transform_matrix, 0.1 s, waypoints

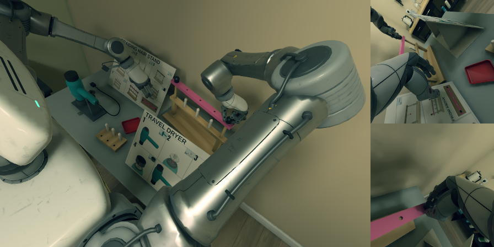R 632 -127 289, 1 0 -100, 58 -81 0, 18, tips 15 32 134, 26 68 136, 7 65 135, -11 45 61. L 542 298 201, 30 4 -95, -1 100 4, 43, tips 14 -21 134, 26 -80 135, 7 -80 135, -11 -43 71. Base. Camera 102 -264 861, 52 34 -78, 66 -75 11
right matrix: 0.812 0.583 0.007 0.632 0.583 -0.812 0.003 -0.127 0.008 0.002 -1.000 0.289; gripper: 0.018; thumb: 0.015 0.032 0.134; index: 0.026 0.068 0.136; middle: 0.007 0.065 0.135; ring: -0.011 0.045 0.061
left matrix: -0.953 -0.015 0.304 0.542 -0.001 0.999 0.044 0.298 -0.304 0.042 -0.952 0.201; gripper: 0.043; thumb: 0.014 -0.021 0.134; index: 0.026 -0.080 0.135; middle: 0.007 -0.080 0.135; ring: -0.011 -0.043 0.071
base: 0.000 0.000 0.000

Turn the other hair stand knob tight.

right matrix: 0.963 -0.271 -0.002 0.630 -0.271 -0.963 -0.003 -0.125 -0.001 0.003 -1.000 0.287; gripper: 0.003; thumb: 0.017 0.049 0.129; index: 0.024 0.057 0.133; middle: 0.007 0.060 0.133; ring: -0.012 0.046 0.060
left matrix: -0.953 -0.012 0.304 0.542 0.001 0.999 0.043 0.297 -0.304 0.041 -0.952 0.201; gripper: 0.044; ring: -0.011 -0.044 0.070
base: 0.000 -0.001 0.000
